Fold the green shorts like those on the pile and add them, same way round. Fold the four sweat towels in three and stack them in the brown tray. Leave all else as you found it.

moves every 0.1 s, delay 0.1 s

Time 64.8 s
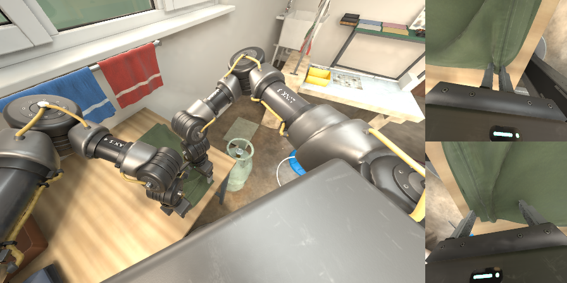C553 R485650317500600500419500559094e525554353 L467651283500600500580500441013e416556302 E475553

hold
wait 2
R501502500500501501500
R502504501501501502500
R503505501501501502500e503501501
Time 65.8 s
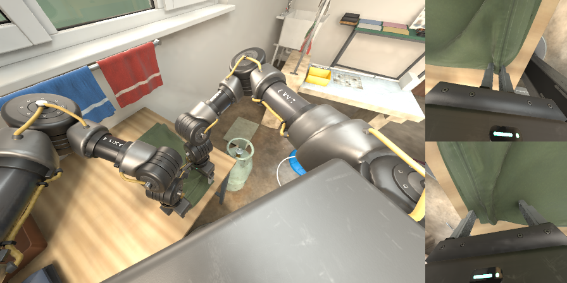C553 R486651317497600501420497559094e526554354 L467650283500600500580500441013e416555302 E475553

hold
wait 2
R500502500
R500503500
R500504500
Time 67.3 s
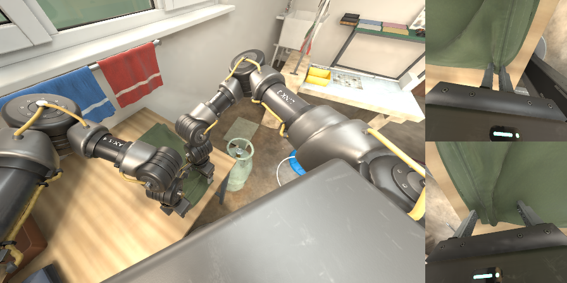C553 R486653318498600501420497559085e526555354 L467650283500600500580500441013e416555302 E475553

hold
R500503501501500501490
hold
hold
R499504501
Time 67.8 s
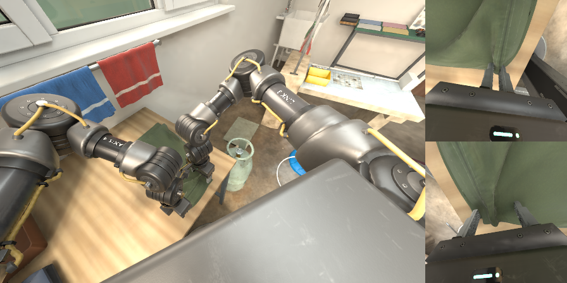C553 R486653318498600501420497559075e526555354 L467650283500600500580500441013e416555302 E475553

R499504501501500501490
hold
hold
hold
R500504501500500501490
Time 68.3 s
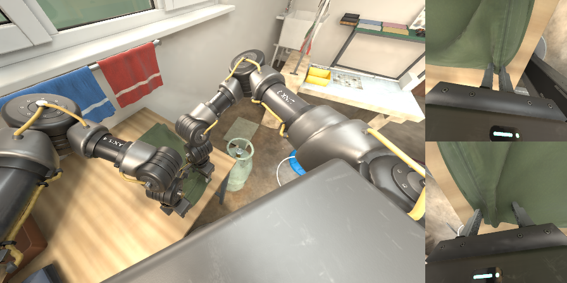C553 R486653318497600501420497559066e526556354 L467650283500600500580500441013e416555302 E475553

hold
hold
hold
R500503501501500500490
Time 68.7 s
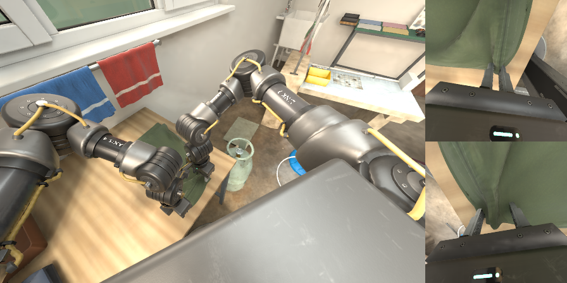C553 R486653318497600501419497559056e526556354 L467650283500600500580500441013e416555302 E475553

hold
R500504500
R500504500
R500504500501500501490
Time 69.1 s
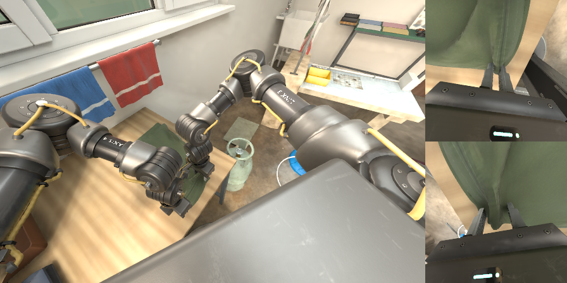C553 R486653318497600501419497559047e526556354 L467650283500600500580500441013e416555302 E475553

hold
hold
hold
R500504500500501500490
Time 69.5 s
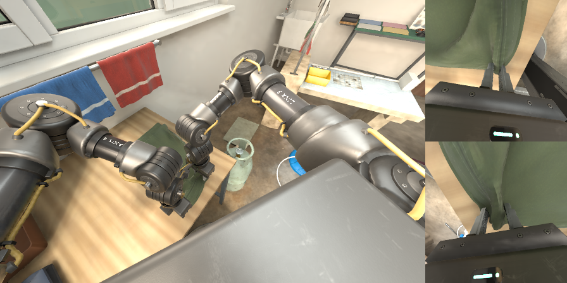C553 R485653318497600502419496559037e526556354 L467650283500600500580500441013e416555302 E475553

hold
hold
hold
R500504500500500500490
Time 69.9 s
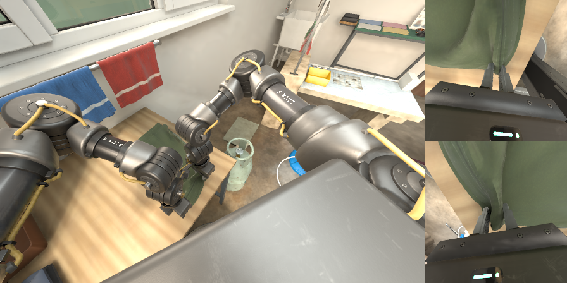C553 R485653318497600502420496560028e526556354 L467650283500600500580500441013e416555302 E475553

hold
hold
hold
R500504500500500500490
hold
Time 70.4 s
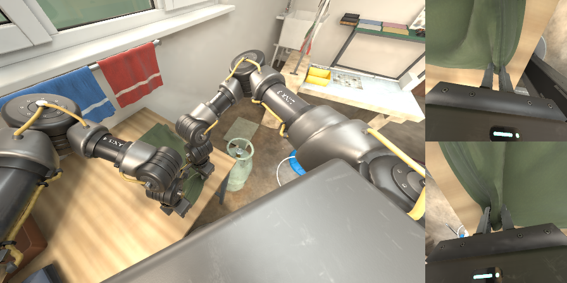C553 R485653318497600502420496559014e526556354 L467650283500600500580500441013e416555302 E475553

R501504500
hold
R501504500500500500494
R501504500500500500494
R501504500500500499495
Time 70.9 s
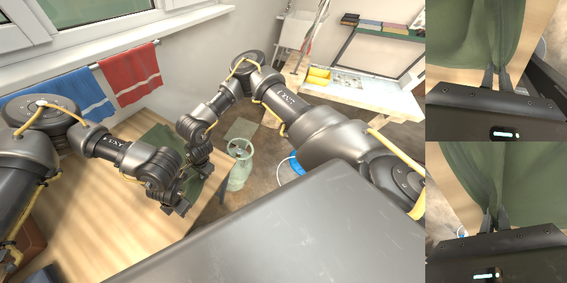C553 R485653318496600502420496559010e526556354 L467650283500600500580500441013e416555302 E475553

R501504500500500499495
R501504500500500500495
R501504500500500500500
hold
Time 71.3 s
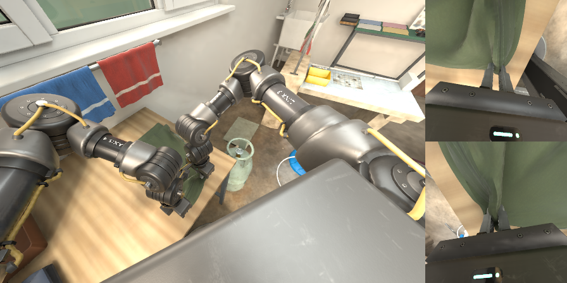C553 R485653318496600502420496559010e526556354 L467650283500600500580500441013e416555302 E475553

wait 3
R501498501 L499494501
R500492502499500499500 L498487502
R499486503 L497482503
R497482503500500498500 L496480502e494477499
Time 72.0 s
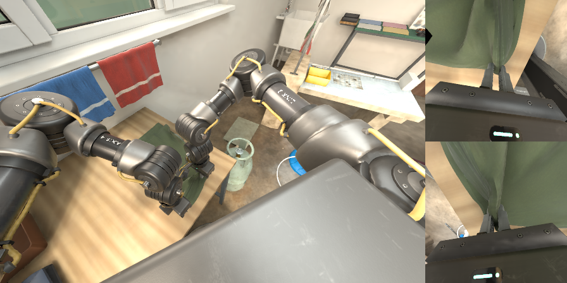C553 R485651318497600501420497559009e526554354 L467648283500600500580500441013e416553302 E475553

R497480503 L496479502
R497479503500500499500 L496478503
R498481503499500499500 L496479502500500500500
R498481503 L496479502
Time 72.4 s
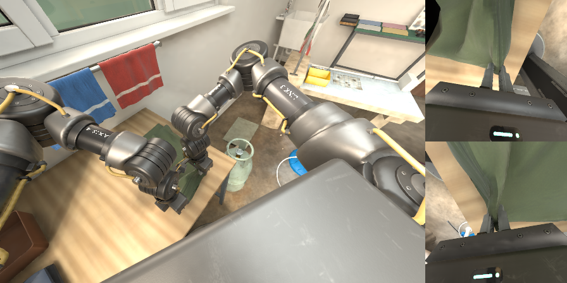C553 R484645319499600501419498559009e526549354 L466641285500600500580500441013e414546301 E475553

R497482503499500499500 L496480502
R498484502 L496483502
R499490502500500499500 L498489501
R500496501
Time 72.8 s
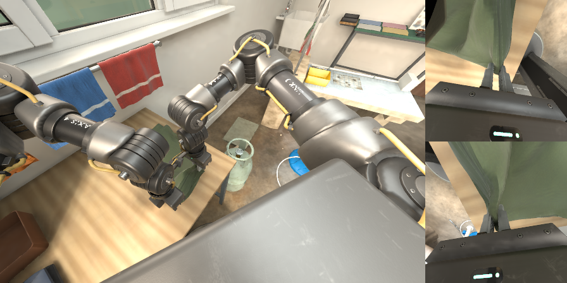C553 R483638320500600500419500559009e527544354 L464634285500600500580500441013e411539299 E475553

hold
hold
hold
hold
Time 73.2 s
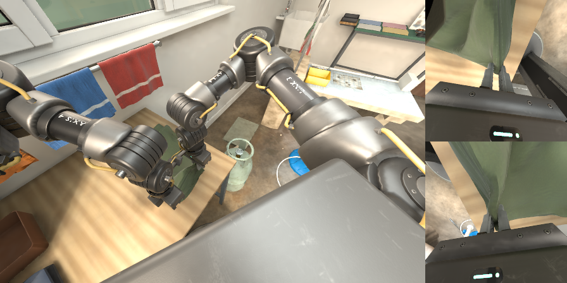C553 R483637320500600500419500559009e526543353 L464633286500600500580500441013e411538299 E475553

R500496500e500497500 L500497500e499497500
R500490500e500490500 L500491500e499491500
R500482500e501482500 L500482500e499482500
R501475499e501476500 L500475499e499476499
R501475499e501477500 L500475499e499476499
